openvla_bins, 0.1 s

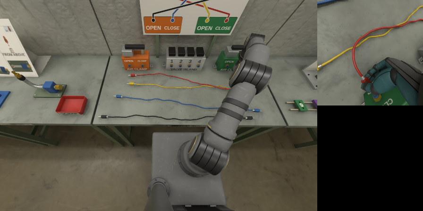R 497 -200 746, 74 16 65, -66 38 65, 11, tips 13 27 104, 18 50 106, 3 50 105. Base. Head 0 62. Camera 618, 0 -47 -88

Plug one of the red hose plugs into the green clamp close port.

128 127 129 128 128 128 0 128 128 128 128 128 128 128 129 129 128 128 128 128 128
